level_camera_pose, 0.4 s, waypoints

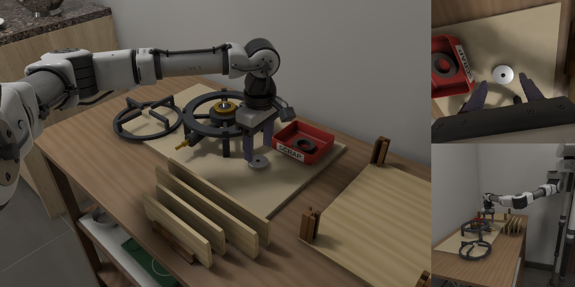R 75 507 670, 0 100 0, -67 0 -74, 64. Base. Camera 1329, -3 59 81, 100 5 0
R519627417500600500433500426064 B500500500

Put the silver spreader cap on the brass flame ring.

R519636417500600500433500426064
